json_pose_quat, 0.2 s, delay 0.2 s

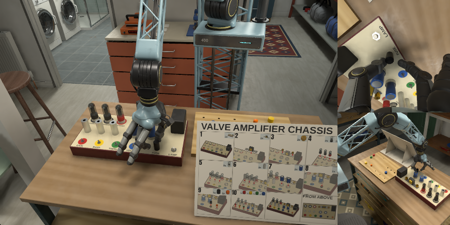R 802 -129 96, 4 -2 -100, 91 -42 5, 27, tips 0 -30 177, 30 124 157, 0 21 177, -30 124 157. Base. Camera 1363 161 708, -74 -29 -61, -33 94 -5
{"arm": {"position": [0.802, -0.129, 0.096], "rotation": [0.021, 0.843, 0.537, 0.011], "gripper": 0.027, "thumb": [0.000, -0.030, 0.177], "index": [0.030, 0.124, 0.157], "middle": [0.000, 0.021, 0.177], "ring": [-0.030, 0.124, 0.157]}, "base": [0.000, 0.000, 0.000]}

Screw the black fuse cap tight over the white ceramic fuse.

{"arm": {"position": [0.812, -0.103, 0.095], "rotation": [0.023, 0.843, 0.537, 0.013], "gripper": 0.023, "thumb": [0.000, -0.023, 0.175], "index": [0.030, 0.124, 0.158], "middle": [0.000, 0.023, 0.178], "ring": [-0.030, 0.123, 0.157]}, "base": [0.000, 0.000, 0.001]}
